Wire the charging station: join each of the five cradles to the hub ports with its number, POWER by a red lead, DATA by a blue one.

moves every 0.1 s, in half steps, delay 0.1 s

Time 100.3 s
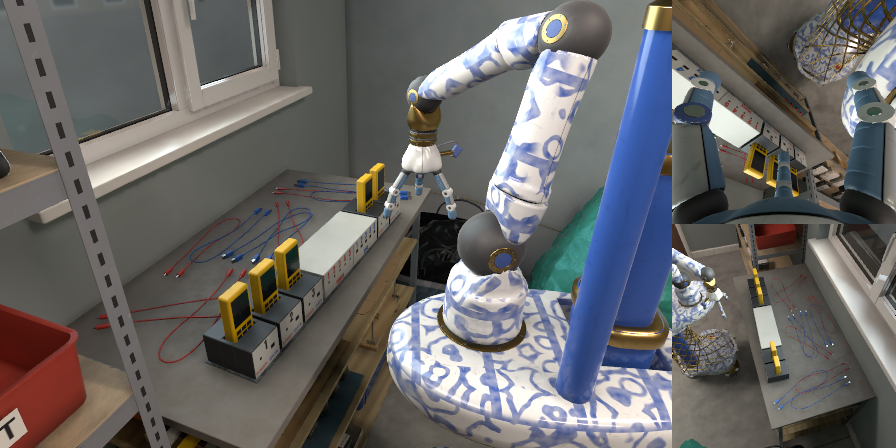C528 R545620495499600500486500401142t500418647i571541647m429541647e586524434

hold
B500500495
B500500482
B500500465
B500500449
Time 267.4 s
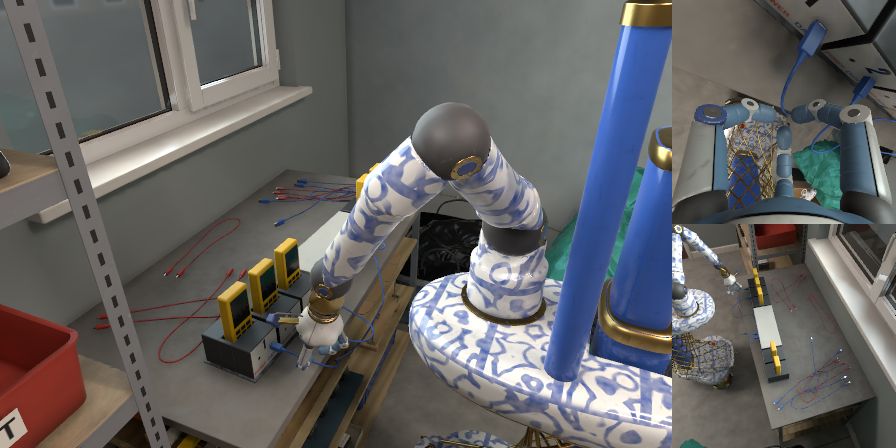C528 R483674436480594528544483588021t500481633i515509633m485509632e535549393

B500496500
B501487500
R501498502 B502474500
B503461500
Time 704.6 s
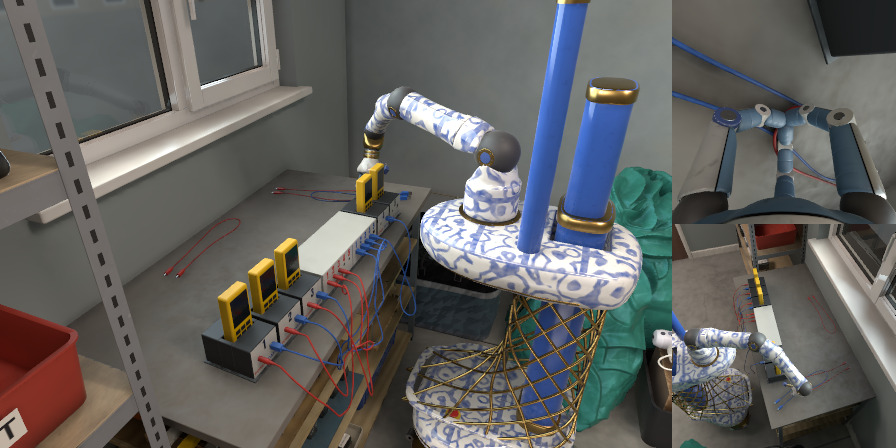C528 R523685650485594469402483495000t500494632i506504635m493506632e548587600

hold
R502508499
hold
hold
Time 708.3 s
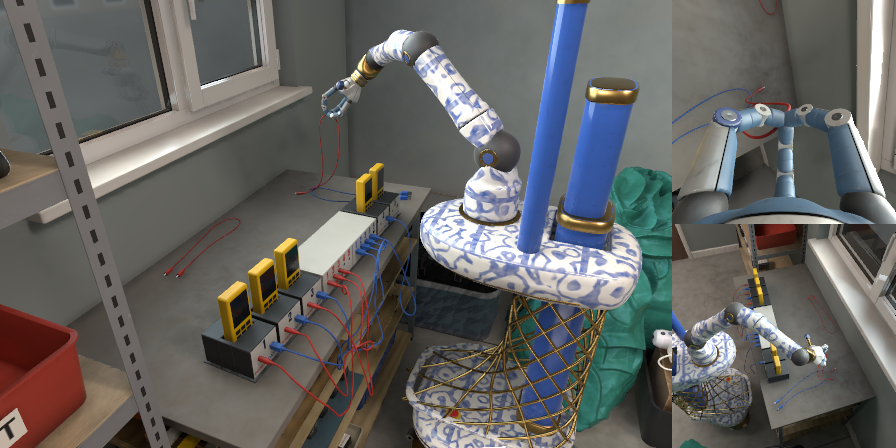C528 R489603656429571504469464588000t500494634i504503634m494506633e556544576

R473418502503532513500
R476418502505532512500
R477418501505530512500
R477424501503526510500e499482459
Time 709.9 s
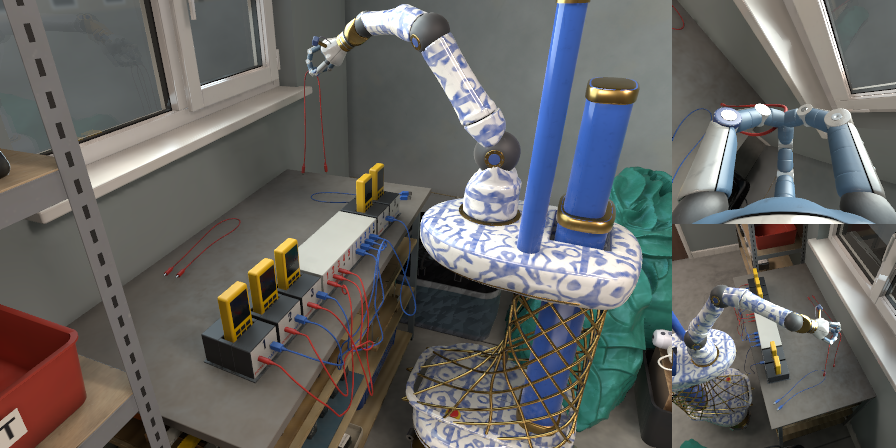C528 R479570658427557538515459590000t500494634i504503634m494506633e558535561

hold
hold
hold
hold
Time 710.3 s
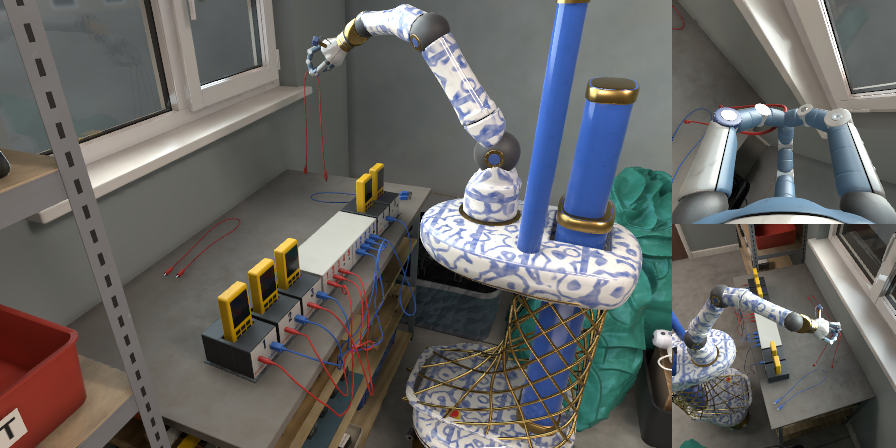C528 R479570658427557538515459590000t500494634i504503634m494506633e558535561

hold
hold
hold
hold
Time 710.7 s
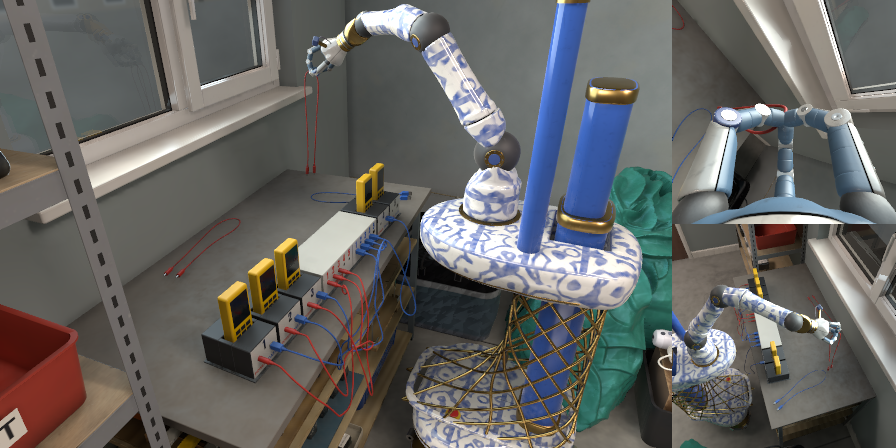C528 R479570658427557538515459590000t500494634i504503634m494506633e558535561

hold
hold
hold
hold
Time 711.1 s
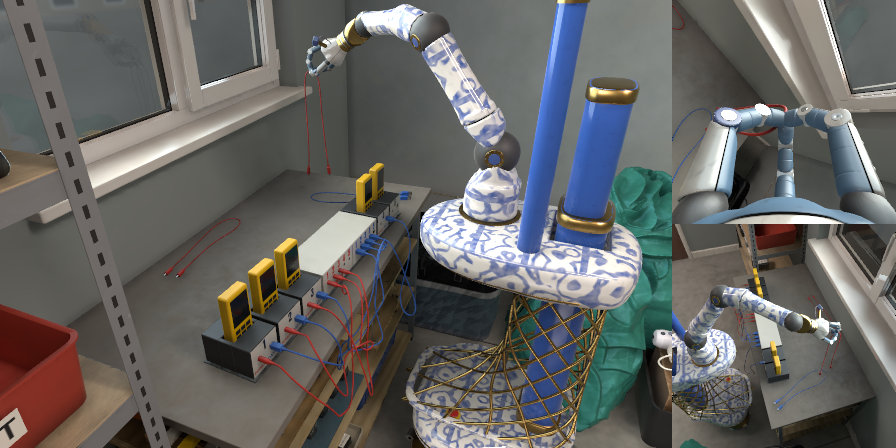C528 R479570658427557538515459590000t500494634i504503634m494506633e558535561

hold
hold
hold
hold
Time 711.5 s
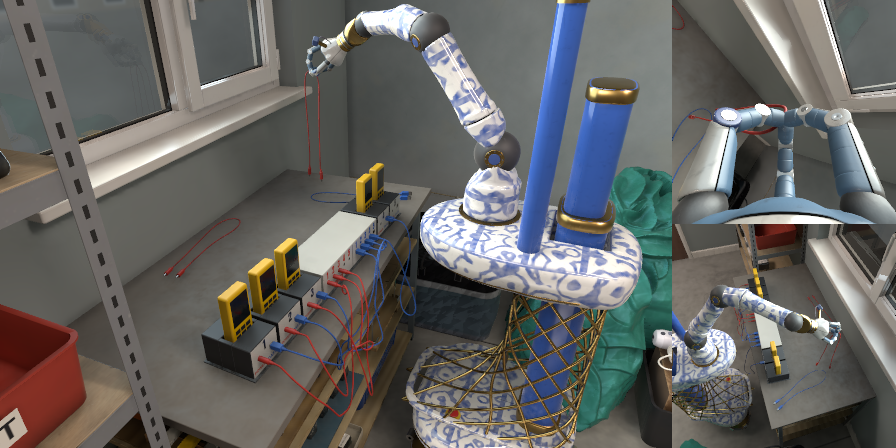C528 R479570658427557538515459590000t500494634i504503634m494506633e558535561

hold
hold
hold
hold
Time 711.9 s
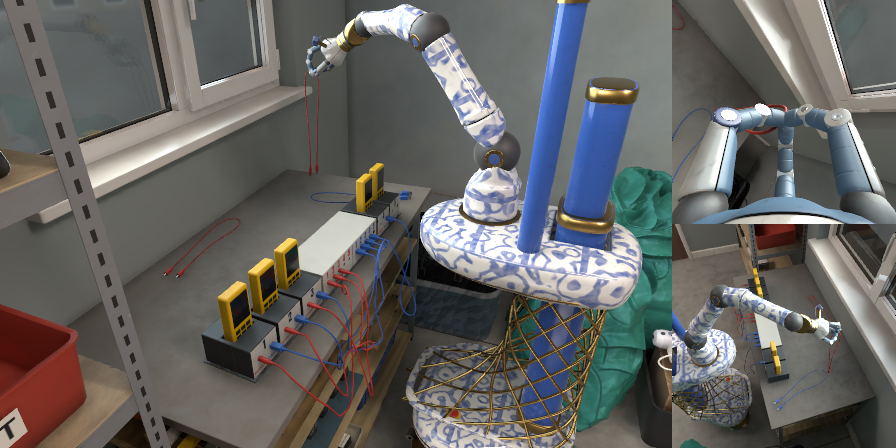C528 R479570658427557538515459590000t500494634i504503634m494506633e558535561

hold
hold
hold
hold
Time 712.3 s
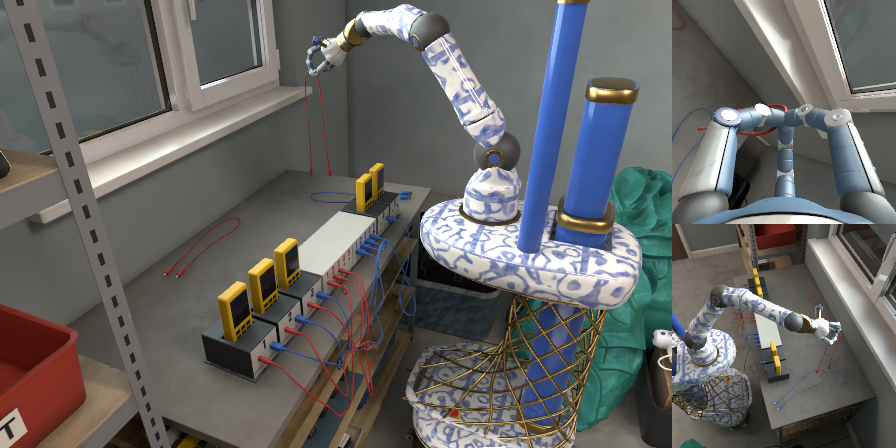C528 R479570658427557538515459590000t500494634i504503634m494506633e558535561

hold
hold
hold
hold
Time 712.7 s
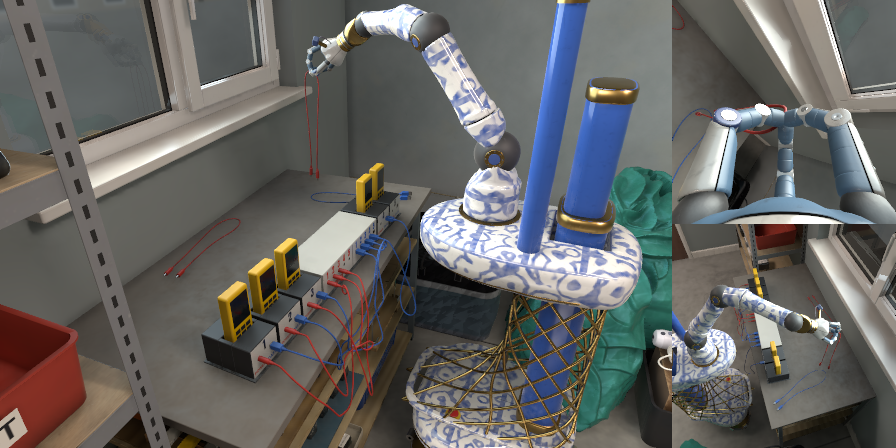C528 R479570658427557538515459590000t500494634i504503634m494506633e558535561

hold
hold
hold
hold
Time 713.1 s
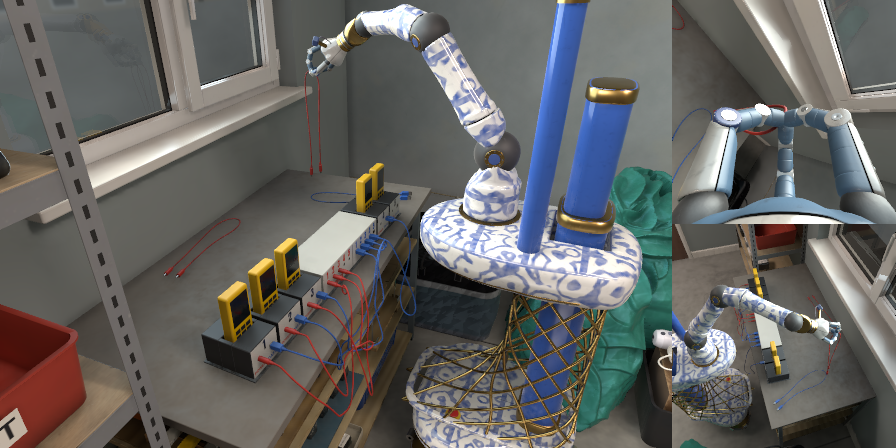C528 R479570658427557538515459590000t500494634i504503634m494506633e558535561

hold
hold
hold
hold
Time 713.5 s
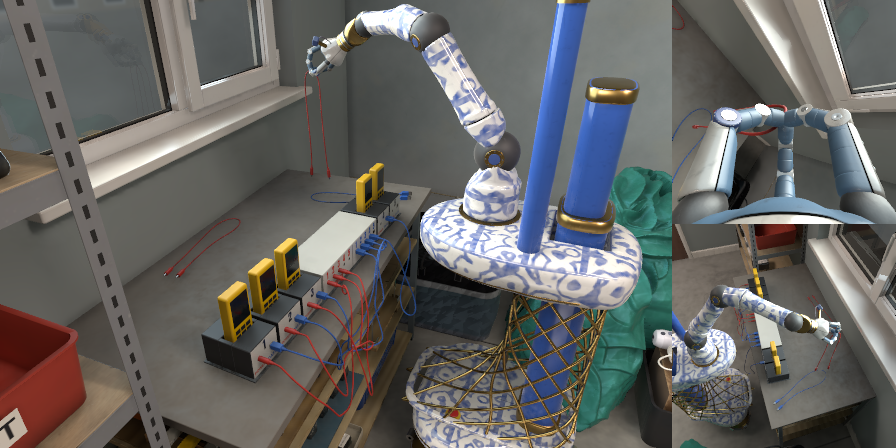C528 R479570658427557538515459590000t500494634i504503634m494506633e558535561

hold
hold
hold
hold
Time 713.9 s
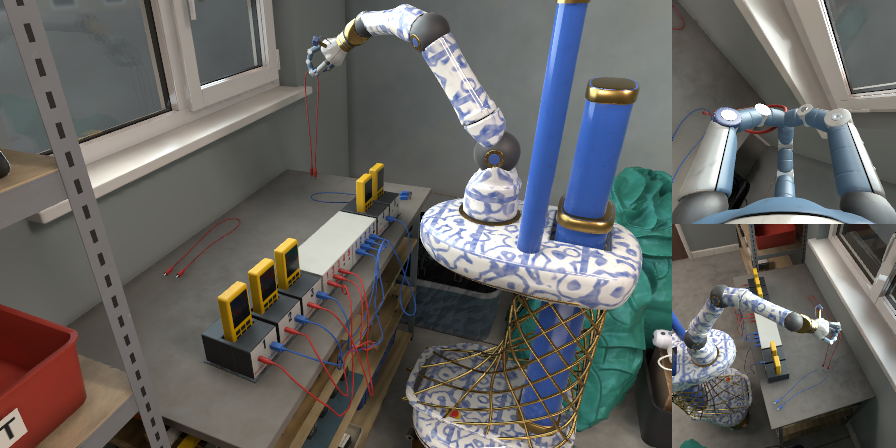C528 R479570658427557538515459590000t500494634i504503634m494506633e558535561

hold
hold
hold
hold
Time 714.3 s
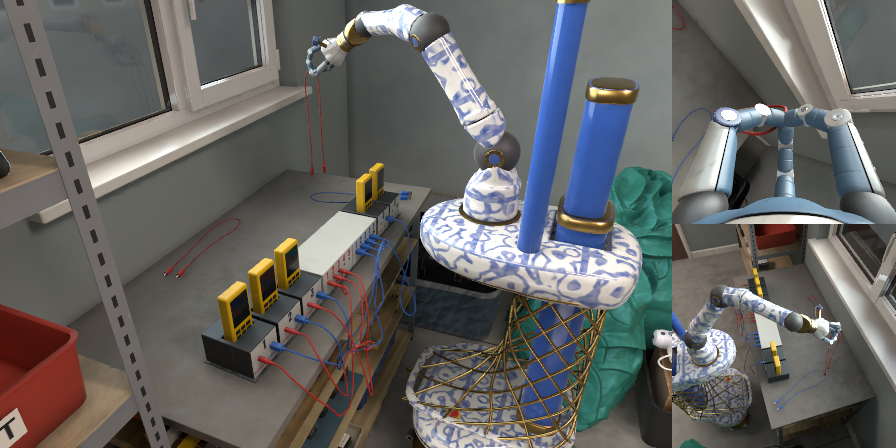C528 R479570658427557538515459590000t500494634i504503634m494506633e558535561

hold
hold
hold
hold
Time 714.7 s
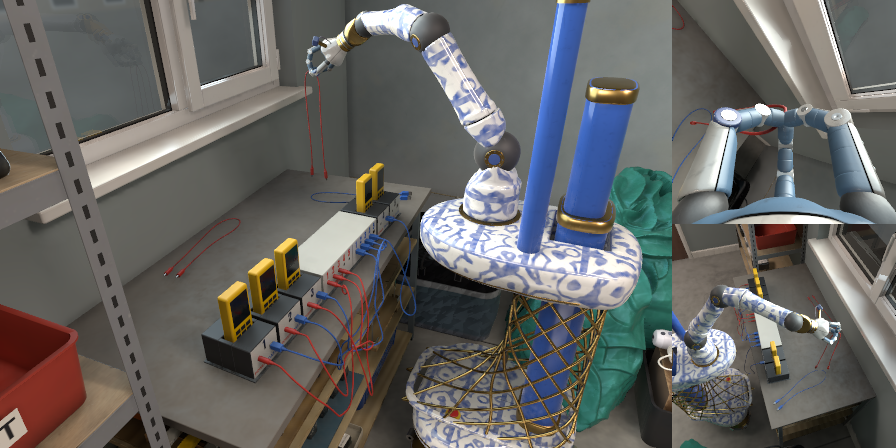C528 R479570658427557538515459590000t500494634i504503634m494506633e558535561

hold
hold
hold
hold
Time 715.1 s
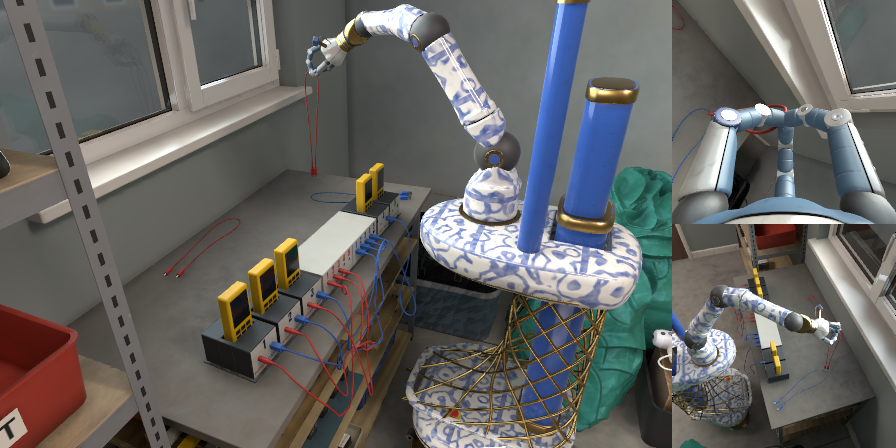C528 R479570658427557538515459590000t500494634i504503634m494506633e558535561

hold
hold
hold
hold
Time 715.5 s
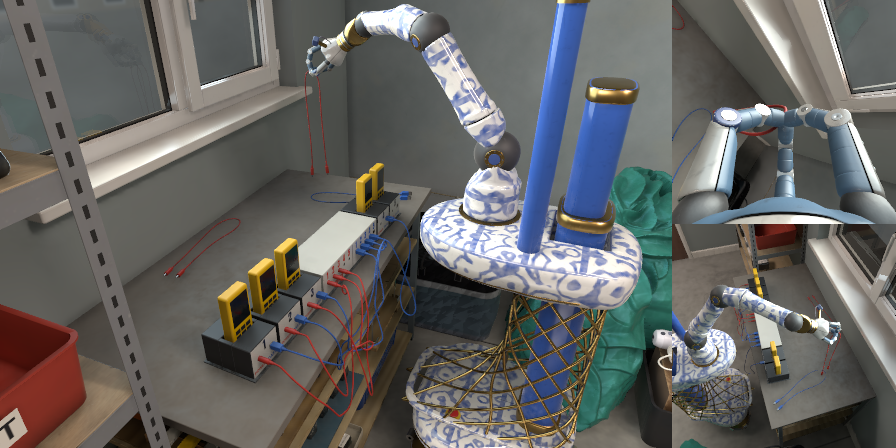C528 R479570658427557538515459590000t500494634i504503634m494506633e558535561

hold
hold
hold
hold
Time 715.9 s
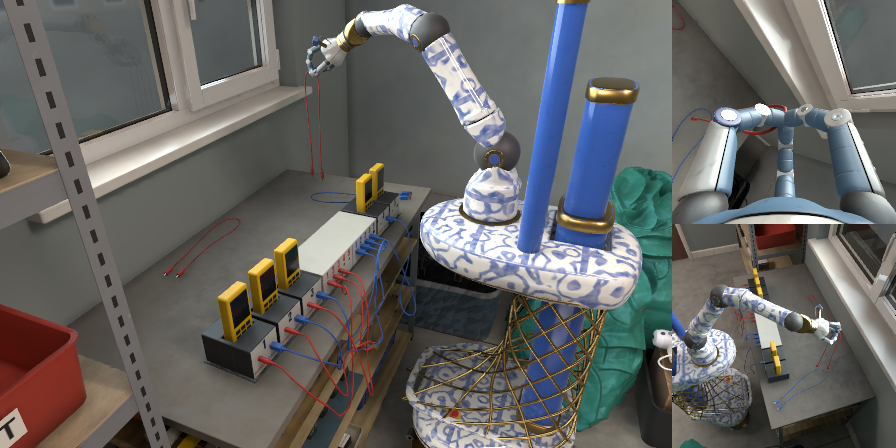C528 R479570658427557538515459590000t500494634i504503634m494506633e558535561

hold
hold
hold
hold
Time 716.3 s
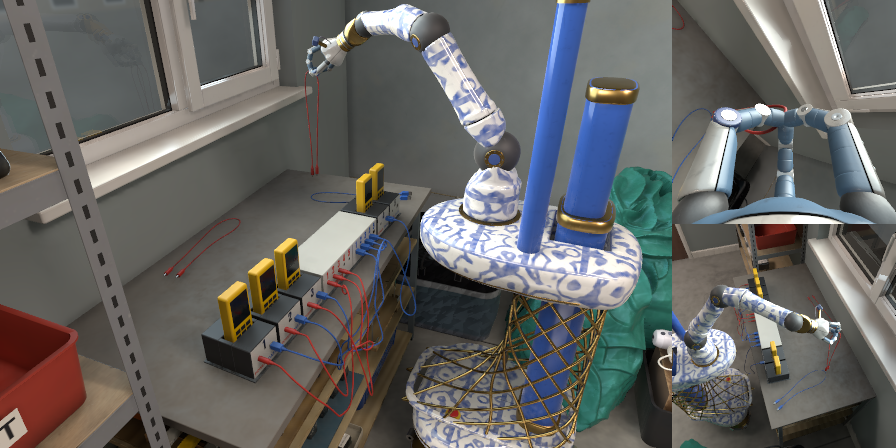C528 R479570658427557538515459590000t500494634i504503634m494506633e558535561

hold
hold
hold
hold
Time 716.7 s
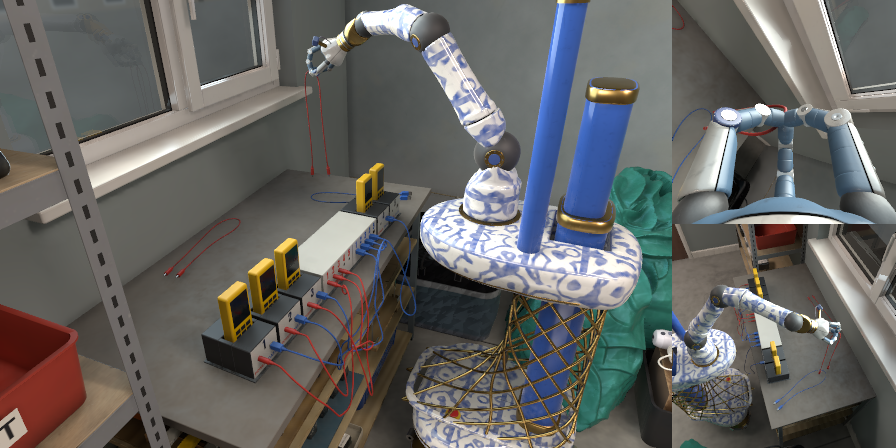C528 R479570658427557538515459590000t500494634i504503634m494506633e558535561

hold
hold
hold
hold
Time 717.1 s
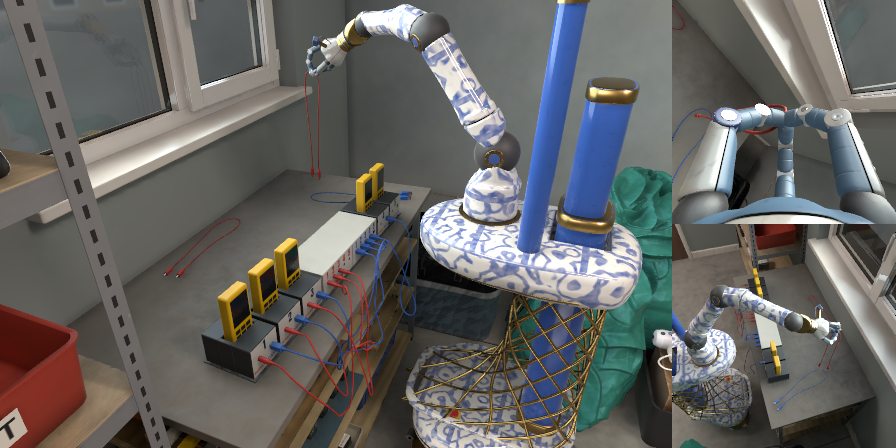C528 R479570658427557538515459590000t500494634i504503634m494506633e558535561

hold
hold
hold
hold
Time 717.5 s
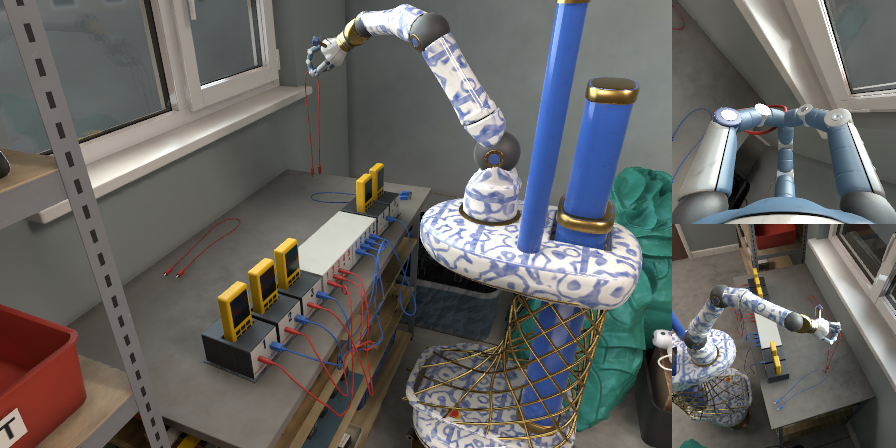C528 R479570658427557538515459590000t500494634i504503634m494506633e558535561

hold
hold
hold
hold
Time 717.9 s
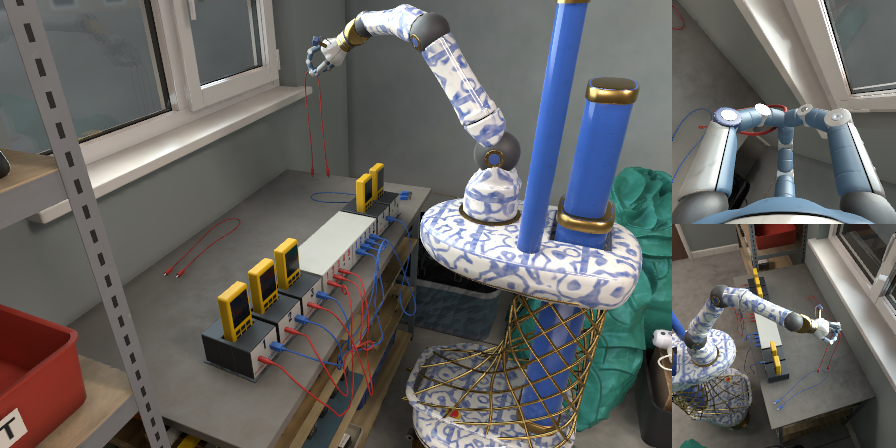C528 R479570658427557538515459590000t500494634i504503634m494506633e558535561

hold
hold
hold
hold
